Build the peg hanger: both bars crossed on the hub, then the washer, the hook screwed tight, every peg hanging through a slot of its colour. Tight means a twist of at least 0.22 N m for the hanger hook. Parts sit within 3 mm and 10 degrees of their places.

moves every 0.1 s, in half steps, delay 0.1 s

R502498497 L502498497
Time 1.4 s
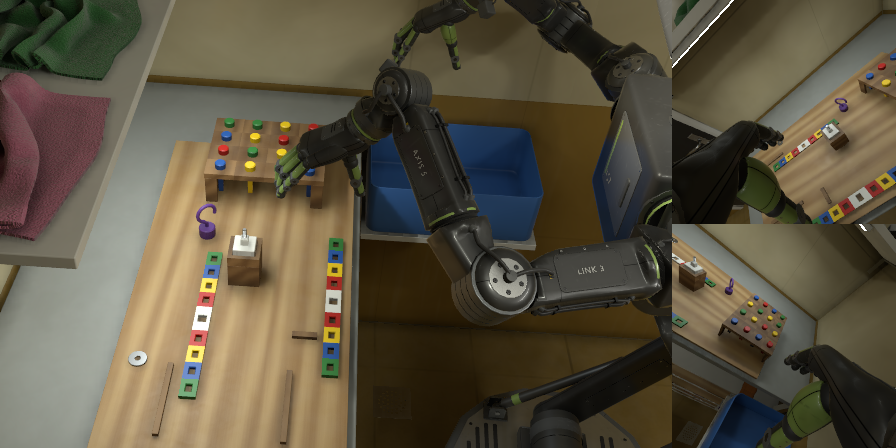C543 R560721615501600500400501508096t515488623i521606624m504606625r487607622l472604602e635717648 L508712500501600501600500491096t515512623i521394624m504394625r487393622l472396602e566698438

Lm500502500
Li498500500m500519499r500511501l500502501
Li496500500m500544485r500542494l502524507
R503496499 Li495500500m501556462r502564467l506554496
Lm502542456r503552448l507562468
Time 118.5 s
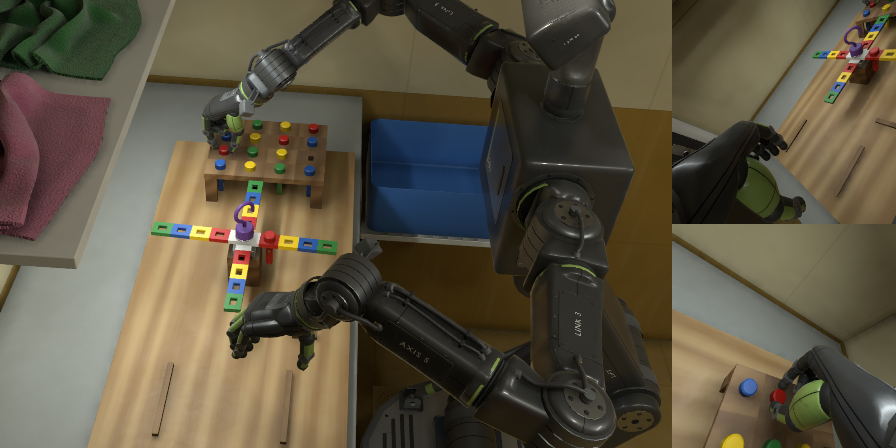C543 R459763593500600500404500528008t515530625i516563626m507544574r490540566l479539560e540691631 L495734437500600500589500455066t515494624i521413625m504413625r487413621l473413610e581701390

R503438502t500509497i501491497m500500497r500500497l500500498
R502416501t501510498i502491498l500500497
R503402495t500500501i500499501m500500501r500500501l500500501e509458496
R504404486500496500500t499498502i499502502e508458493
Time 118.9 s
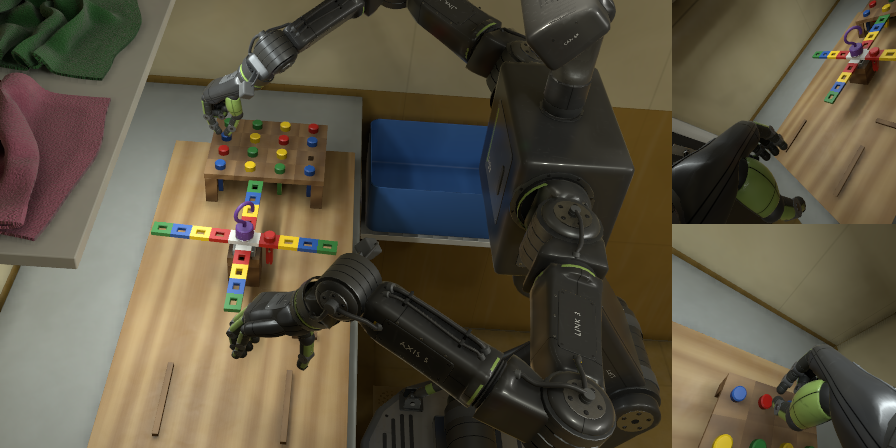C543 R459751592500600500404500528000t515538622i517554624m507544572r490540564l479539558e542687632 L495734437500600500589500455066t515494624i521413625m504413625r487413621l473413610e581701390

R506422457500478500500t499499502i499500502e502468489
R509448432500458500500t500503501i500497501e495482488
R512476410500444500500t500505500i501495499e488492484
R515496398500438500500t500506500
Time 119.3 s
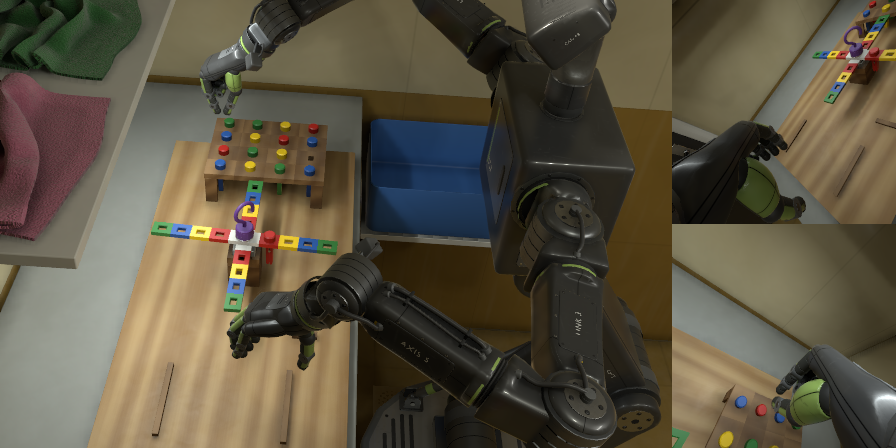C543 R460735583500600500401500512000t515537625i516555626m507544574r490540566l479539560e543680631 L495734437500600500589500455066t515494624i521413625m504413625r487413621l473413610e581701390

R516506392500436500500t500506498i501493498m500500499r500500499l500500499
R516508392500436500500t500504499i500499500m500500498r500500498l500500498
R513506392498434499500m500500499r500500499l500500499
R512504394498432499500t501507499i501496499r500500499
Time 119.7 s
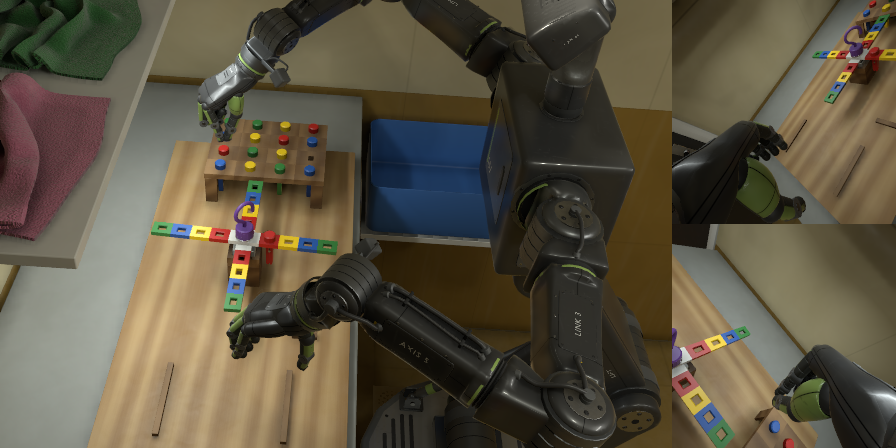C543 R463735557500600500409500459000t515539625i517551626m507544573r490540565l479539559e535683623 L495734437500600500589500455066t515494624i521413625m504413625r487413621l473413610e581701390

R512502394500432500500t501508498i501495498m500500498r499501498l500500499e455522442
R512502394500432500500t501507498m500500497l501501498e456526436
R509502404500434500500t501505498i501496499r500501498e458534432
R508506422500438500500t501505498i501495498m500500498r500500498l500500498e463538432
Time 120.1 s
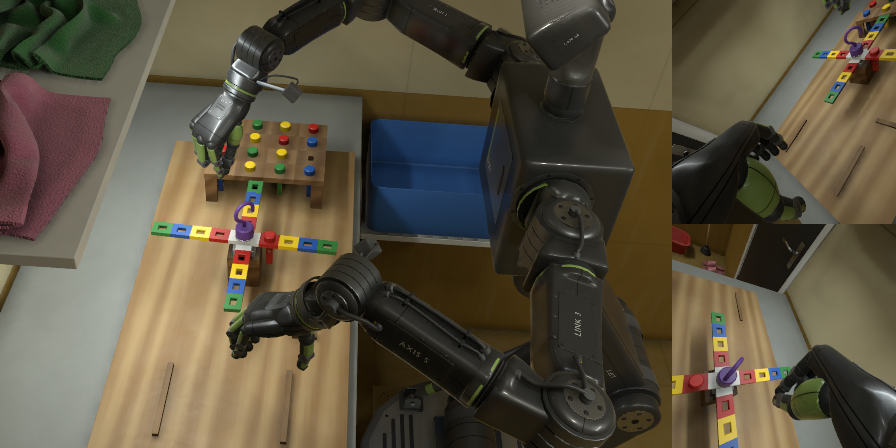C543 R465736536500600500436500423000t515541625i517552626m507544571r490541563l478539558e528687613 L495734437500600500589500455066t515494624i521413625m504413625r487413621l473413610e581701390

R507514451499454502500l500500498e476534454
R505524480499472502500t500505498m500500499e485528473
R503516495499486502500m500500499r500500499
Rt500504498
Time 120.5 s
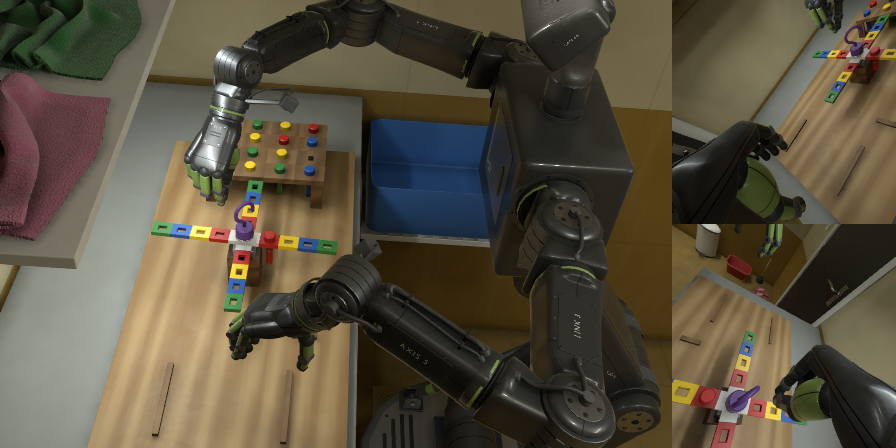C543 R466740524500600500467500406000t515541624i517552626m507544569r490541561l478540555e522694602 L495734437500600500589500455066t515494624i521413625m504413625r487413621l473413610e581701390

R502498504
hold
Ri501496499
hold
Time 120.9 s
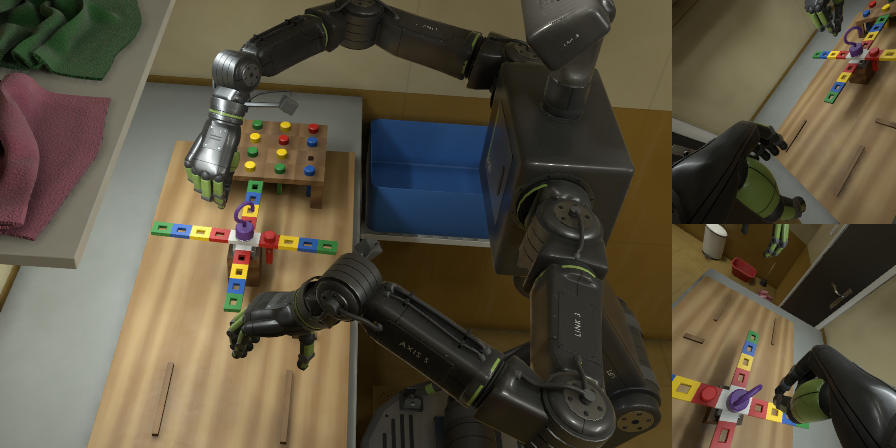C543 R466740524500600500468500405000t515541624i517552625m507544569r490541561l479540555e522694602 L495734437500600500589500455066t515494624i521413625m504413625r487413621l473413610e581701390

R502498504
hold
hold
hold
R502500517500508500500t500501499i500498499
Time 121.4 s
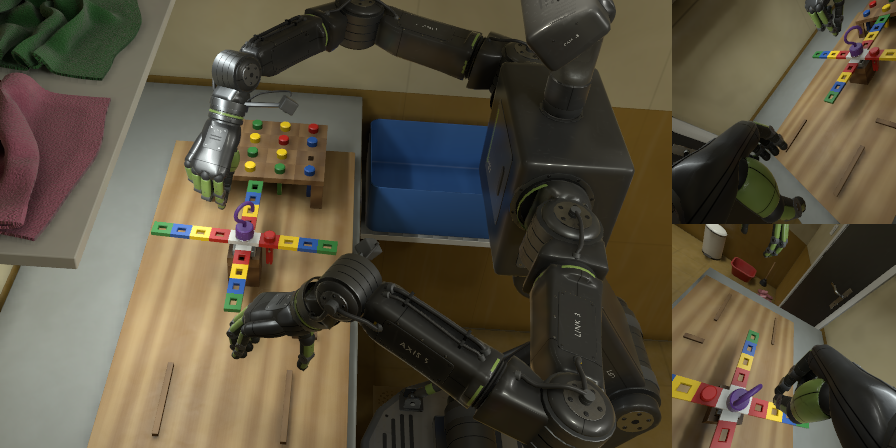C543 R466740524500600500468500405000t515541624i518552626m507544569r490541561l479540555e522694603 L495734437500600500589500455066t515494624i521413625m504413625r487413621l473413610e581701390

R499504534500518500500t500492500i499508501m500500502r500500502l500500502
R497510558500532500500t500482501i498519501m500500505r500501503l500500503
R496514579498546499500t500480500i498521500m500500505r500501504
R496516592498554499500t500486500r500500502e535480564
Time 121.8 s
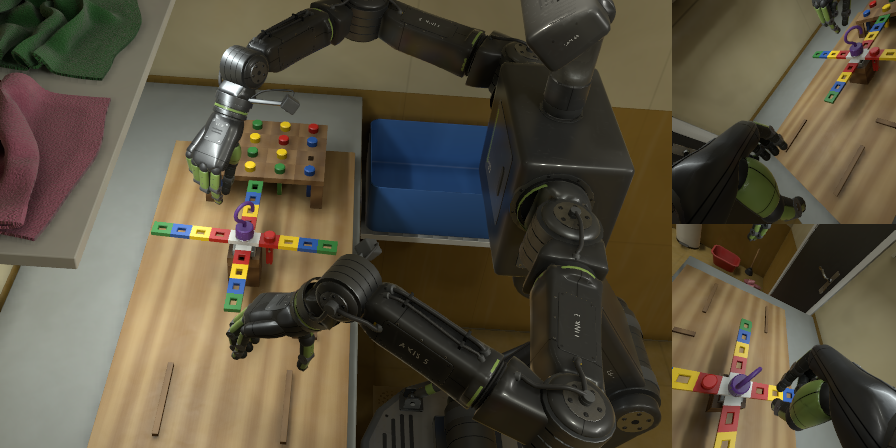C543 R465743535500600500447500415014t515526624i516567627m507544573r490541564l478540558e527693613 L495734437500600500589500455066t515494624i521413625m504413625r487413621l473413610e581701390

R494518598500558500500i499506499r500500502l500500501e538476559
R492520599500558500500r500499501e536482550
R491520601500554500500e534488545
R491520601500550500500r500499501l501499501
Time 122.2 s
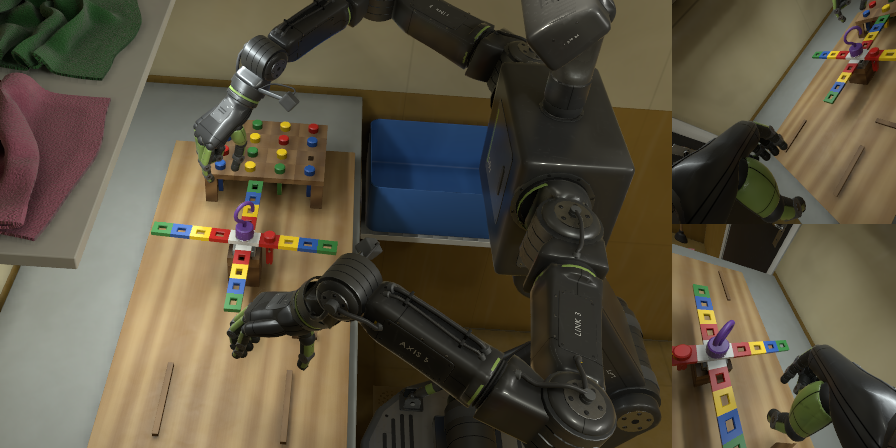C543 R462747557500600500417500445023t515520624i515573626m507544574r490541565l478540559e535689625 L495734437500600500589500455066t515494624i521413625m504413625r487413621l473413610e581701390

R490520602500548500500t501501501i500499500
R488520601500548500500
R489518600500546500500
R491518592502542501500t500501500e520502521
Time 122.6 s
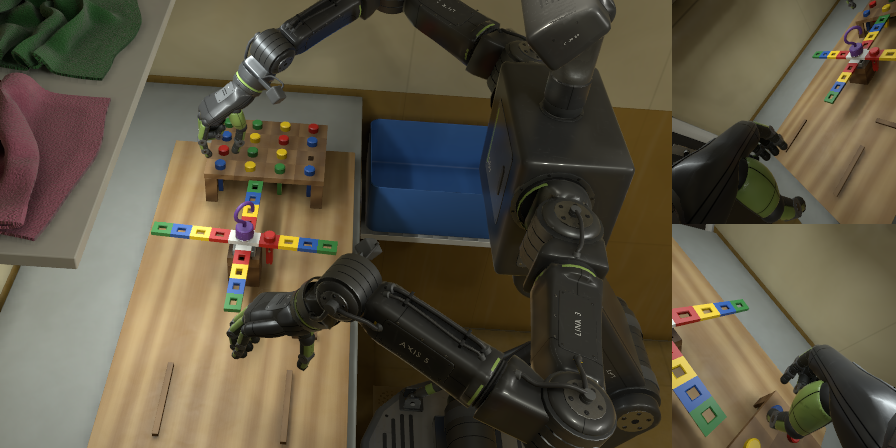C543 R460752576500600499403500474022t515521625i515573626m507544574r490540566l479539559e540690631 L495734437500600500589500455066t515494624i521413625m504413625r487413621l473413610e581701390

R494520582502538501500
R498514559500530500500
R502510540500520500500
R502504520
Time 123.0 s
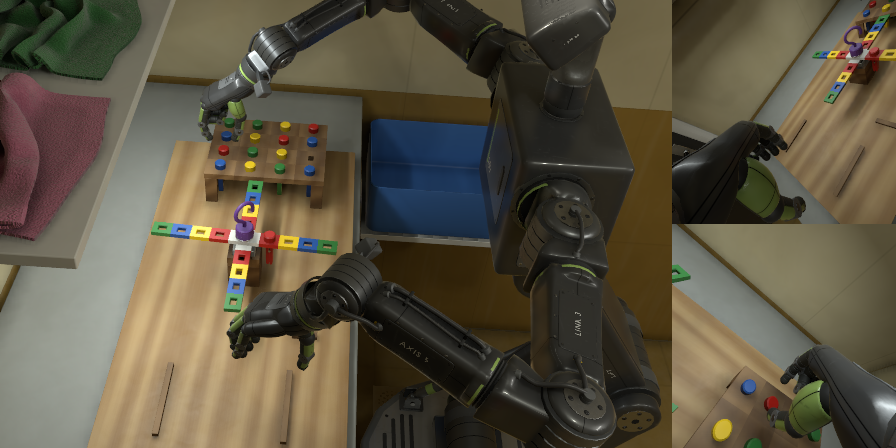C543 R458756592500600499400500501021t515522625i515572626m507544574r490540566l479539559e544691636 L495734437500600500589500455066t515494624i521413625m504413625r487413621l473413610e581701390

hold
hold
hold
R503498499500502500500
R503500499
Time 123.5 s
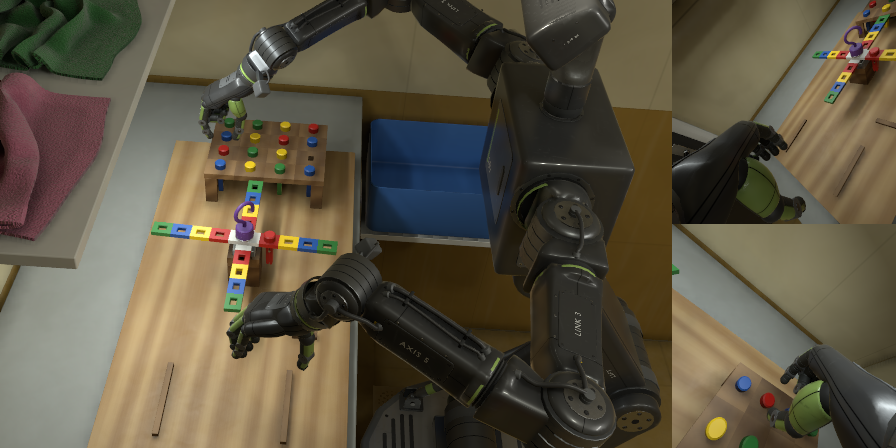C543 R458756593500600500400500502021t515522625i515572626m507544574r490540566l479539559e545692636 L495734437500600500589500455066t515494624i521413625m504413625r487413621l473413610e581701390

R502506501
R502510501
R502510501
R503508499
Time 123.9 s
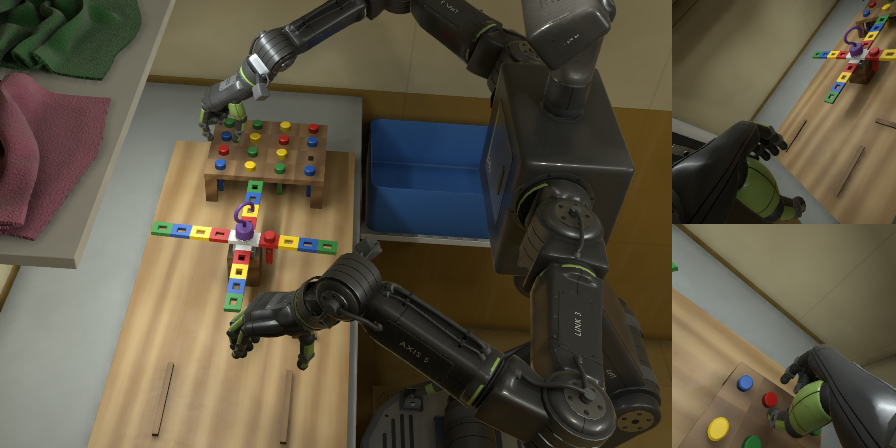C543 R458758593500600500400500502021t515522625i515572626m507544574r490540566l479539559e544692636 L495734437500600500589500455066t515494624i521413625m504413625r487413621l473413610e581701390

R503508499
R503510499
R502510501
R502510501
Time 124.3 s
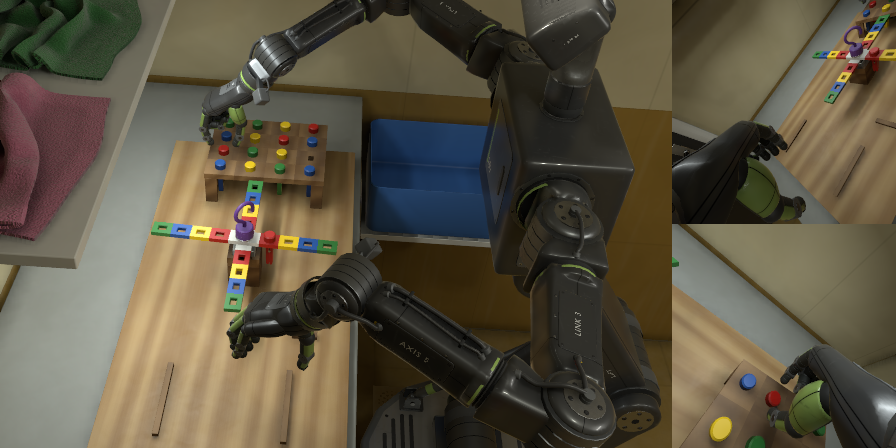C543 R459761593500600500400500502021t515522625i515572626m507544574r490540566l479539559e544694636 L495734437500600500589500455066t515494624i521413625m504413625r487413621l473413610e581701390

R502508501
R502508501
R502508501
R503510502
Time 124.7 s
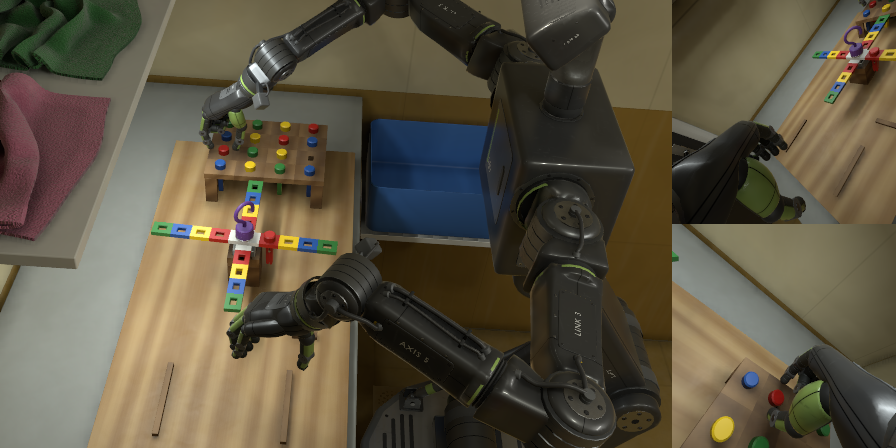C543 R458763593500600500400500502021t515522625i515572626m507544574r490540566l479539559e543695636 L495734437500600500589500455066t515494624i521413625m504413625r487413621l473413610e581701390

R503510502
R502510501
R502510501e496496495
R503498502e500500500
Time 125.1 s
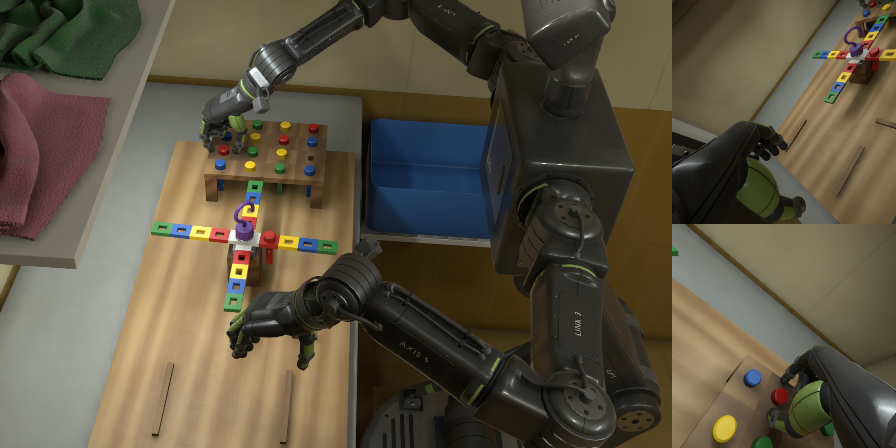C543 R458765593500600500400500502022t515521625i515572625m507544574r490540566l479539559e543695635 L495734437500600500589500455066t515494624i521413625m504413625r487413621l473413610e581701390

R502498501
hold
R502498501
hold
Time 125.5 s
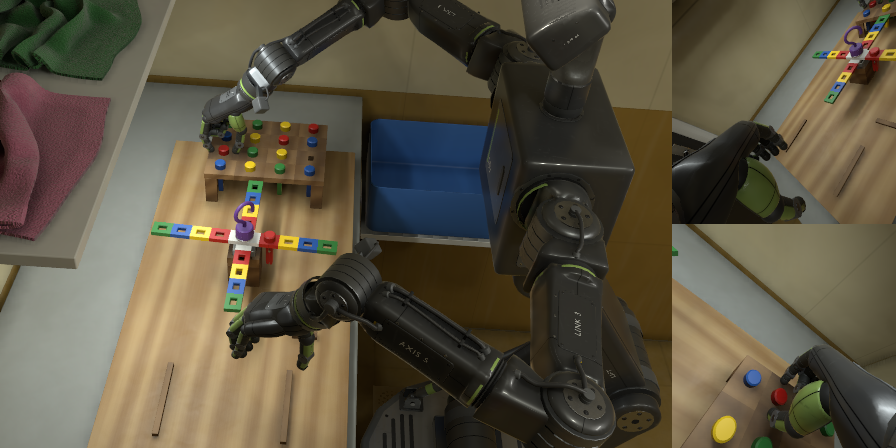C543 R458765593500600500400500502021t515522625i515572625m507544574r490540566l479539559e543696635 L495734437500600500589500455066t515494624i521413625m504413625r487413621l473413610e581701390

hold
R501498503t500506500i500495500
R500496504
Ri500495500
Rt500505500i500494500
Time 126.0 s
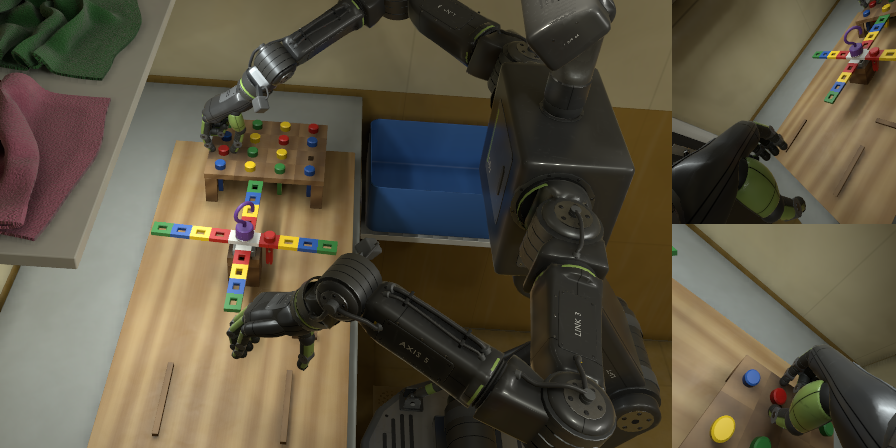C543 R458765593500600500400500502014t515526625i515568626m507544574r490540566l479539559e543695636 L495734437500600500589500455066t515494624i521413625m504413625r487413621l473413610e581701390

R502498501t500505500i500495500
Rt500505500i500494500
Rt500501499i500498499
R502496501t500505498i501494498r500500499
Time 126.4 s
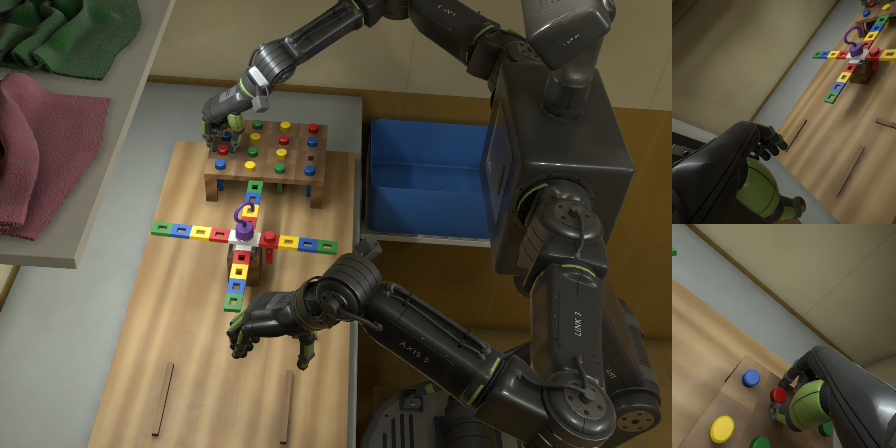C543 R458764593500600500400500502009t515530625i515564626m507544574r490540566l479539559e543695636 L495734437500600500589500455066t515494624i521413625m504413625r487413621l473413610e581701390

R502482501t501510497i502489497m500500497r500500497l500500498
R502462501t501514496i502487496l501500497
R502438501m500500497r500500497
R502416501m500500497r500500497l501501497
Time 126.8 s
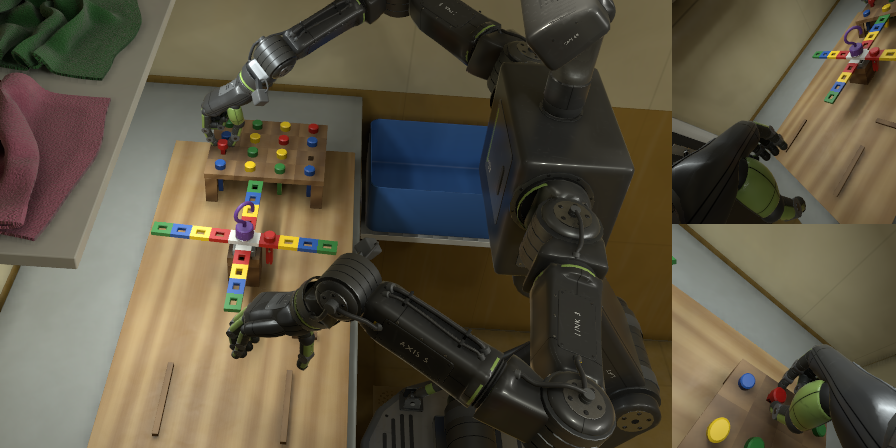C543 R458759593500600500400500502008t515530624i516562625m507544571r490540564l479539557e544694636 L495734437500600500589500455066t515494624i521413625m504413625r487413621l473413610e581701390

R503404495m500500497r500500497
R504404484500496500500m500500497r500500497l500500498e502460492
R506420457502478501500m500500497r500500497l500500498e495464485
R508442433500460500500
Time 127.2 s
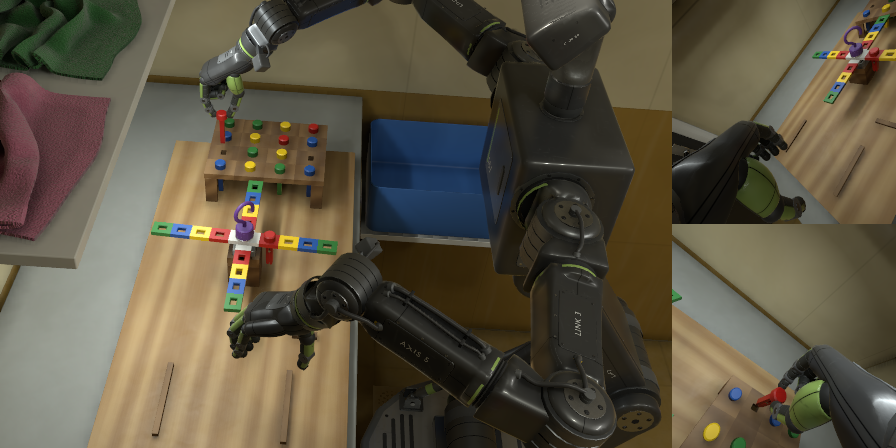C543 R459739590500600500400500499008t515530624i516562625m507544568r490540560l479540554e546687636 L495734437500600500589500455066t515494624i521413625m504413625r487413621l473413610e581701390

R512472410501446498500m500500497r500501497l500501498
R512494399500438500500
R513506392500436500500m500500497l500501498
R514508391498436499500e459514458
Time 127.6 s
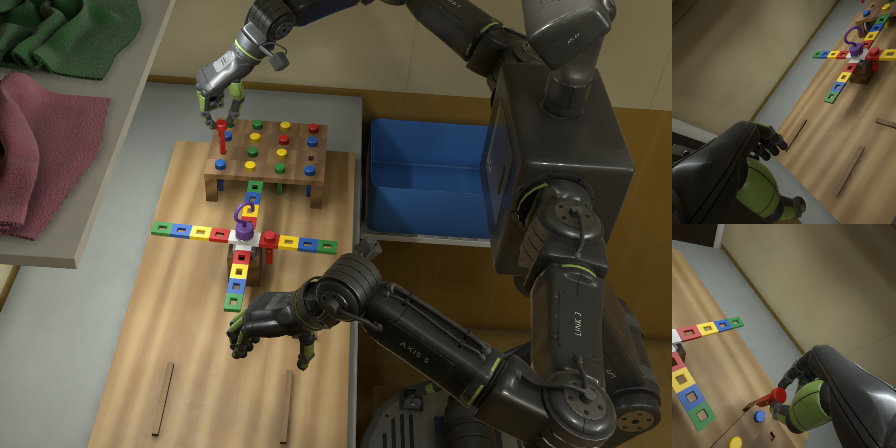C543 R461735567500600501412500453008t515530624i516562625m507544564r491541557l479541552e539686629 L495734437500600500589500455066t515494624i521413625m504413625r487413621l473413610e581701390

R514506391498434499500m500501498r499501499l500501499e454516448
R513502392500432500500e452522440
R511500393500430500500e448528426
R510500395500430500500r500502499e448530415
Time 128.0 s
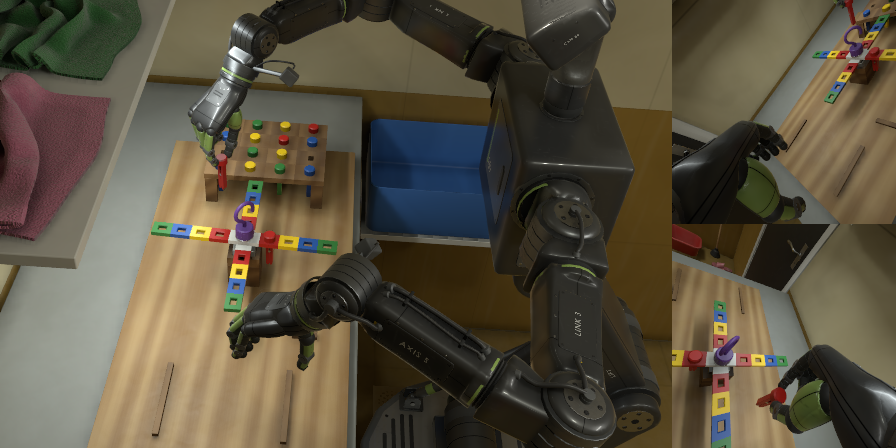C543 R463736543501600500446501416008t515530624i516562625m507545562r490542556l478541551e529690616 L495734437500600500589500455066t515494624i521413625m504413625r487413621l473413610e581702390

R509502404500434500500e453528409
R507504419500440500500e462524409
R506516450499454502500
R506522478499470502500
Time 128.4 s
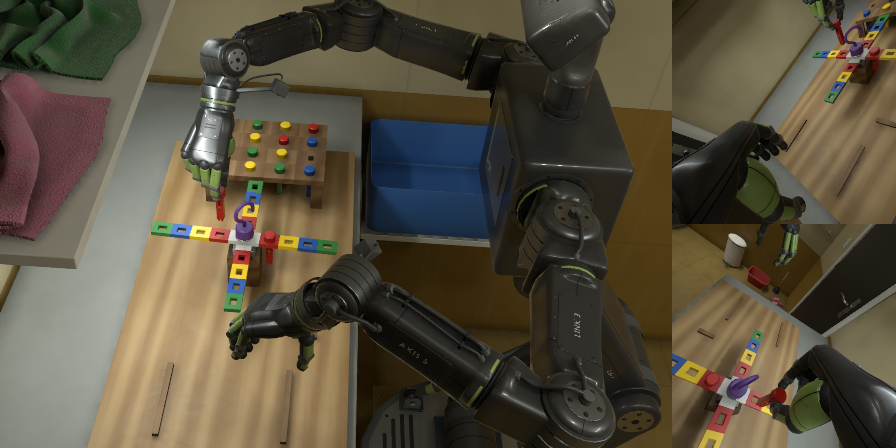C543 R464737526501600500484500401008t515530624i516562625m507545562r490543556l478542551e522695601 L495734436500600500589500455066t515494624i521413625m504413625r487413621l473413610e581702390

R505516496500486500500
hold
R501498503
hold
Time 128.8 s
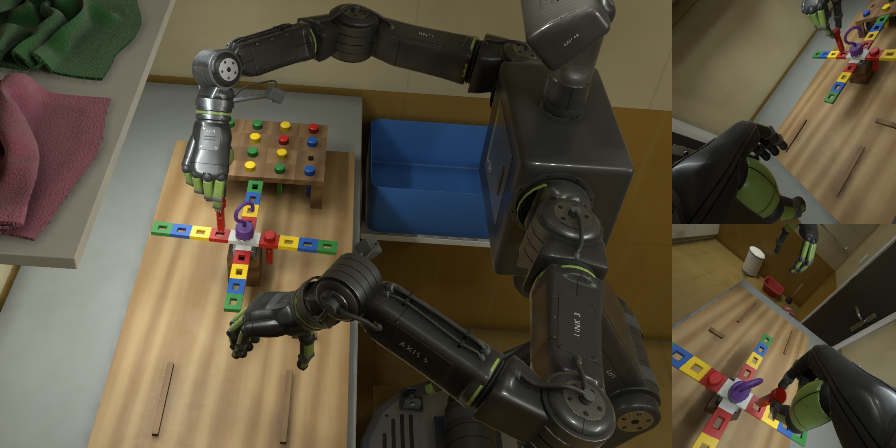C543 R465740524500600500494500400008t515530624i516562625m507545562r490543556l478542551e520698596 L495734437500600500589500455066t515494624i521413625m504413625r487413621l473413610e581701390

hold
R501502505
R500506507
R499508509
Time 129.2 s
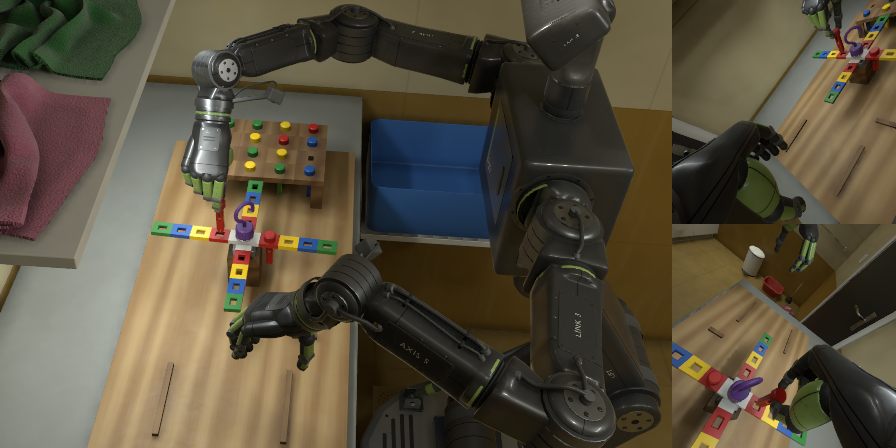C543 R464741525500600500493500400008t515530624i516562625m507545562r490543556l478542551e520698596 L495734437500600500589500455066t515494624i521413625m504413625r487413621l473413610e581701390

R500508504
R500508500
R501508498
R502506501
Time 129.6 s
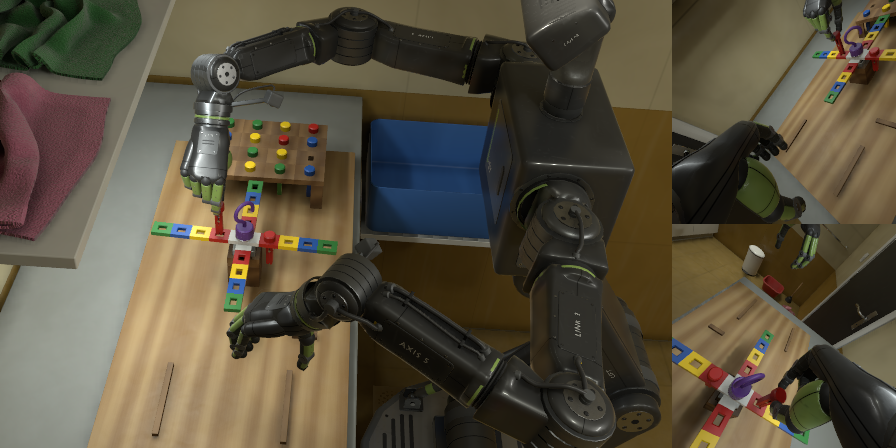C543 R464743525500600500493500400008t515530624i516562625m507545562r490543556l478542551e520700596 L495734437500600500589500455066t515494624i521413625m504413625r487413621l473413610e581701390

R502506504
R502506504
R503504502
R503500502
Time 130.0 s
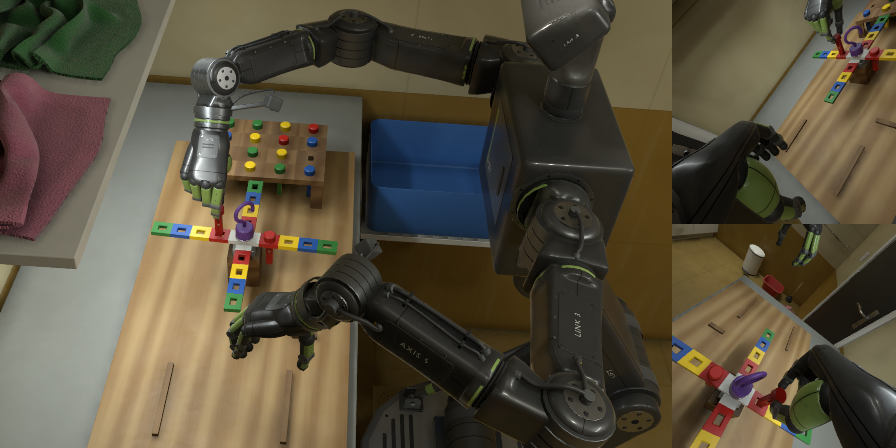C543 R464745525500600500493500400008t515530624i516562625m507545562r490543556l478542551e520700596 L495734437500600500589500455066t515494624i521413625m504413625r487413621l473413610e581701390

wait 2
R503500502
R503512502
R503526502
R503540502
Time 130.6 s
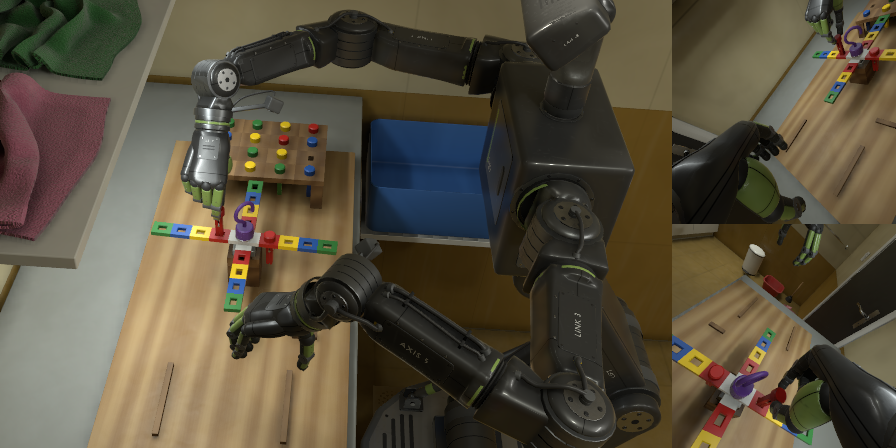C543 R464746525500600500493500400008t515530624i516562625m507545562r490543556l478542551e520701596 L495734437500600500589500455066t515494624i521413625m504413625r487413621l473413610e581701390

R503548502
R503542502e501520498
R503528502t502513496e499508497
R503512502
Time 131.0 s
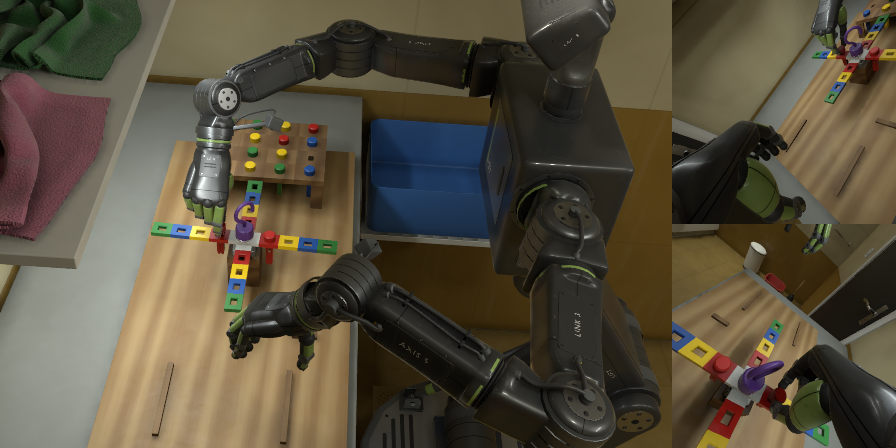C543 R464756525500600500493500400008t515530624i516562625m507545562r490543556l478542551e520706596 L495734437500600500589500455066t515494624i521413625m504413625r487413621l473413610e581701390

R503502502
hold
hold
R502496501t501510498i501491498
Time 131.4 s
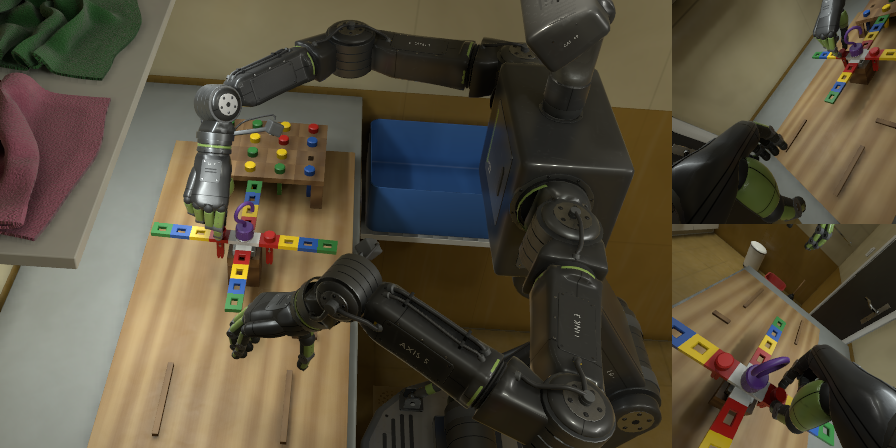C543 R464758525500600500493500400008t516531624i516562625m507545562r490543556l478542551e520706597 L495734437500600500589500455066t515494624i521413625m504413625r487413621l473413610e581702390

Rt500503499i500497499
R503494502t500499500i500501500
R502492504t500497500i500503500
R500482507t500495500i500505500
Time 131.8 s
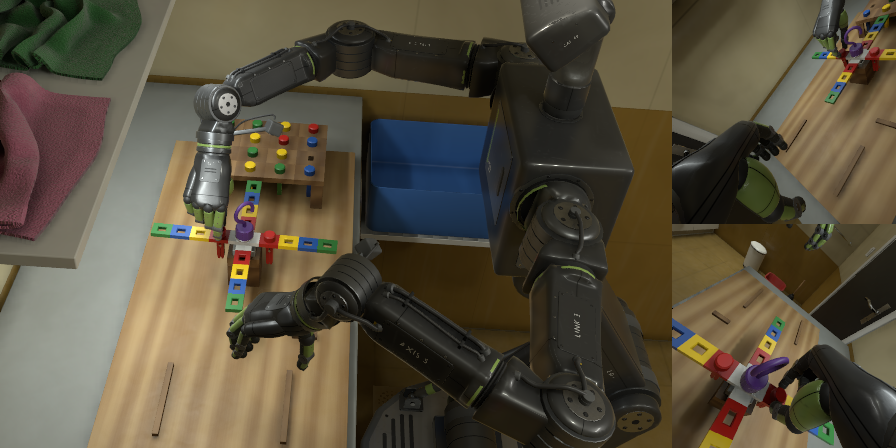C543 R464757525500600500493500400010t515530624i515563625m507545562r490543556l478542551e520706597 L495734437500600500589500455066t515494624i521413625m504413625r487413621l473413610e581702390

R499470513t500491500i500509500m500499505r500498504l500500503
R501460531500506500500t500494500i500507500m500498507l500499503
R506458550500514500500i500504500m499499508r500498507l501498506
R515476573500530500500m499500506r500500504l500499504
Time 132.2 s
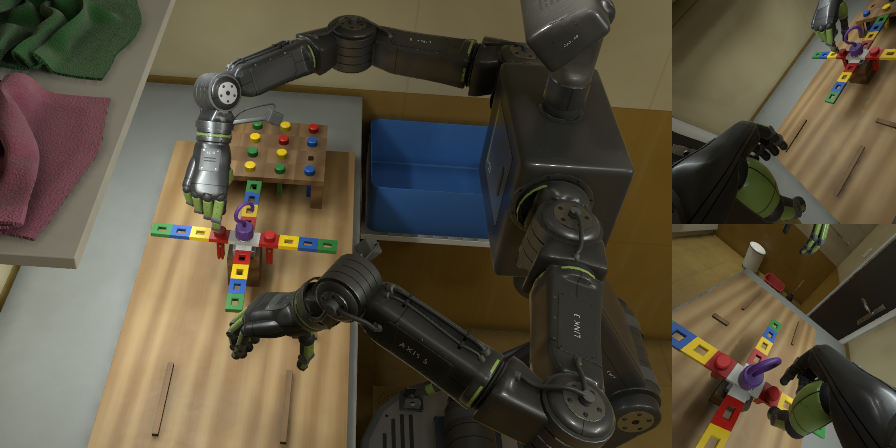C543 R464751529500600501490501400021t515522624i515572626m507544568r490541559l478541554e522702602 L495734436500600500589500455066t515494624i521413625m504413625r487413621l473413610e581702390

R529502590498546499500m500500505r500500502l500500503e548480606
R537514597497554501500m500500502r500500502l500500502e559482610
R538516595499552502500m500500502e561488595
R536516594500552500500r500500502e565488583
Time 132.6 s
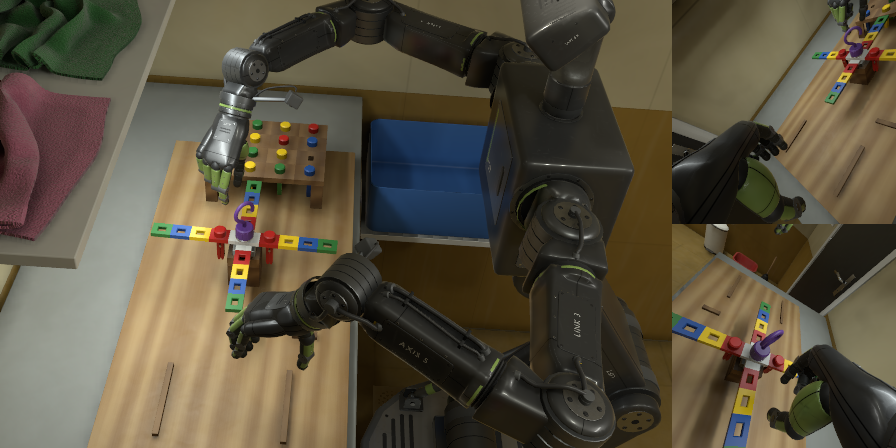C543 R468751546500600500462500408022t515521624i515573626m506543573r490541563l478540557e530699620 L495734437500600500589500455066t515494624i521413625m504413625r487413621l473413610e581702390

R536514594498554499500r500500502l500500501e567484573
R536514594498554499500
R537512597500554500500
R537510597500554500500r500499501l501499501
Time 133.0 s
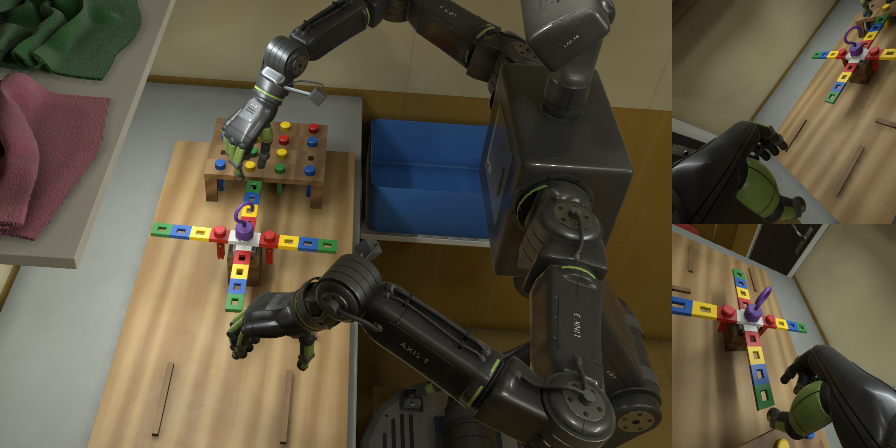C543 R477755569500600500425500434022t515521624i515573626m506543574r490541565l478540559e549697641 L495734437500600500589500455066t515494624i521413625m504413625r487413621l473413610e581702390

R538510595500552500500
R536508594500552500500
R536510594501554498500e564504532
R529516586501552498500
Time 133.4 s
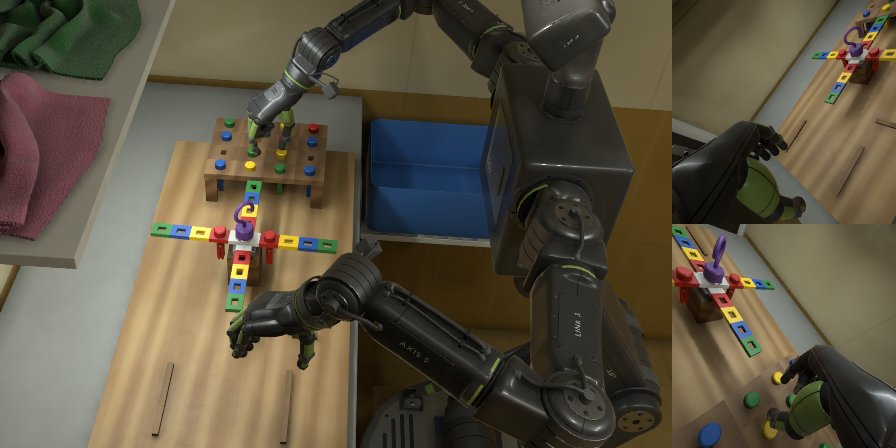C543 R483757587499600500407499463022t515521624i515573626m506543574r490540566l479539560e561699649 L495734437500600500589500455066t515494624i521413625m504413625r487413621l473413610e581702390

R521522572500546500500
R512526551500534500500
R505520531500522500500
R504510514500512500500
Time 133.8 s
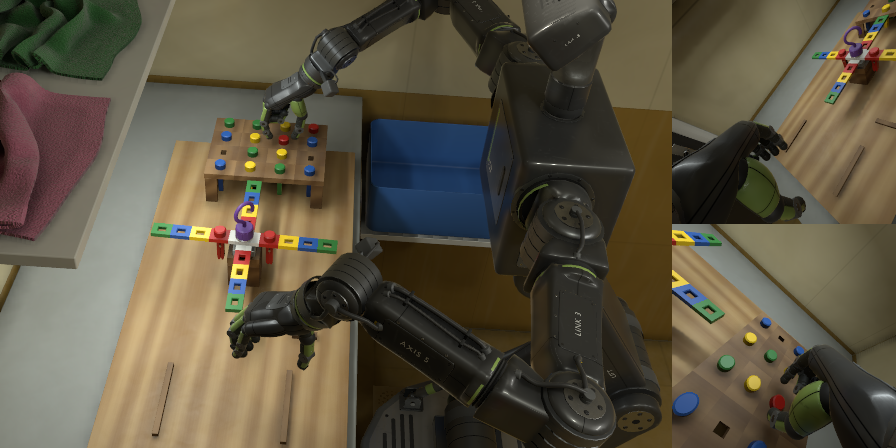C543 R488762603500600500400500496022t515521624i515573626m506543574r490540566l479539560e571701653 L495734437500600500589500455066t515494624i521413625m504413625r487413621l473413610e581702390

hold
R503498499
hold
hold
hold
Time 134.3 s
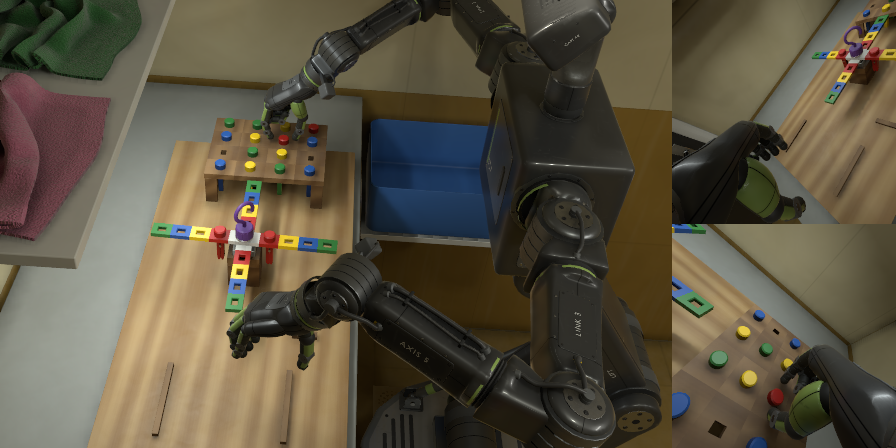C543 R488764605500600500400500502022t515521624i515573626m506543574r490540566l479539560e571701653 L495734437500600500589500455066t515494624i521413625m504413625r487413621l473413610e581702390

R501498498
hold
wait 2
R503504499t500504500i500495500
R503508499
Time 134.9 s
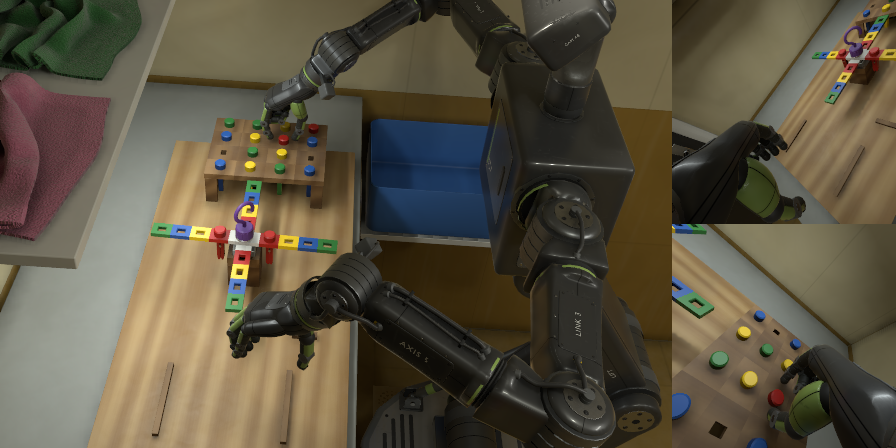C543 R488764605500600500400500502021t515522624i515572626m506543574r490540566l479539560e571701653 L495734437500600500589500455066t515494624i521413625m504413625r487413621l473413610e581702390

Rt500504500i500495500
R503500499t500504500i500494500
hold
Rt500503500i500494500
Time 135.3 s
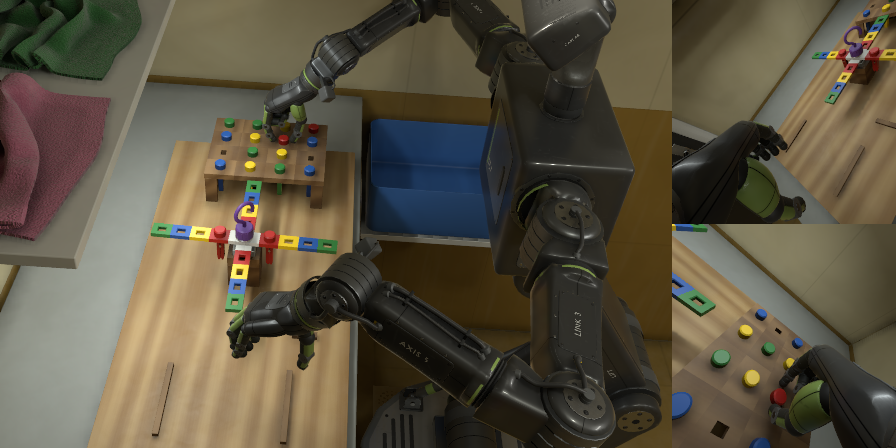C543 R488765605500600500400500502012t515527624i515565626m506543574r490540566l479539560e571702653 L495734437500600500589500455066t515494624i521413625m504413625r487413621l473413610e581702390

Rt499504500i500494500
R502496501i500494500
R502482501t500501500i500496499
R502464501t501506498i501492497m500500499r500501498l500500499
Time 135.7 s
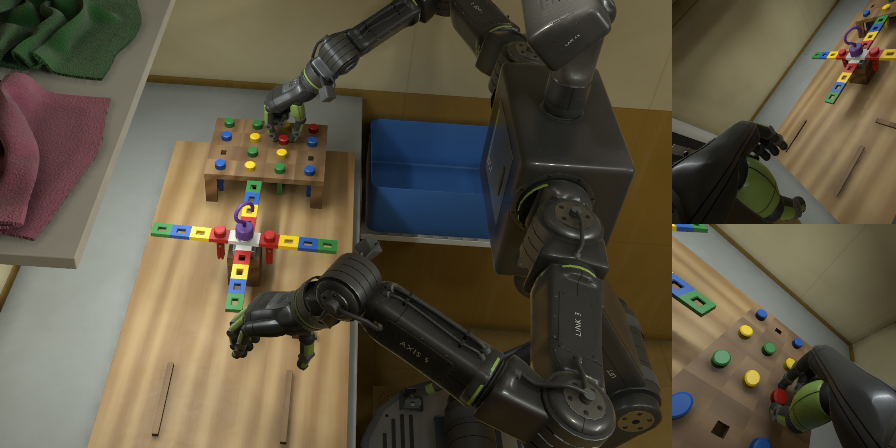C543 R488764605500600500400500502010t515528625i515562626m506544574r490540566l479539560e571701653 L495734437500600500589500455066t515494624i521413625m504413625r487413621l473413610e581702390

R500438500t502511497i502489496m500500497r500500497l500500497
R500416500t501508498i501494498l501500497
R500404496t501506499i501496499m500500497r500500497
R498404483m500500497r500500497l501500497e488468493
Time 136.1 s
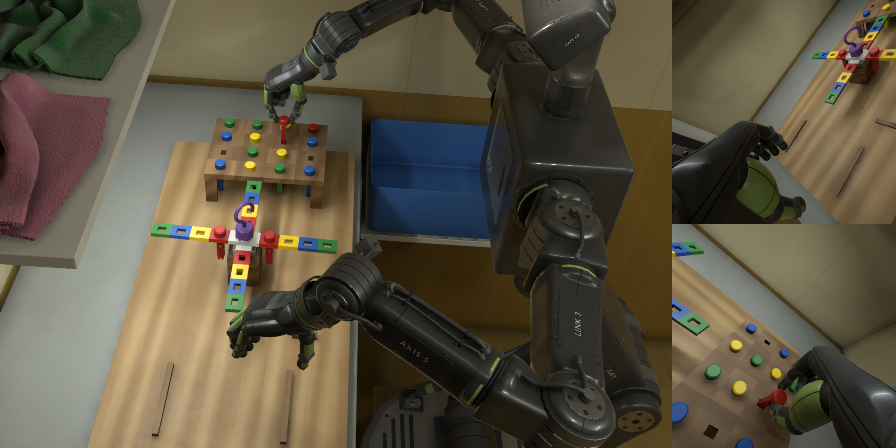C543 R488747604500600499400500502009t515528624i516561625m506544571r490540563l479539557e572698653 L495734437500600500589500455066t515494624i521413625m504413625r487413621l473413610e581702390

R494418455m500500497r500500497
R489440427501502498500m500500497
R487472407m500500497r500501498l500501499
R486494395e421470452
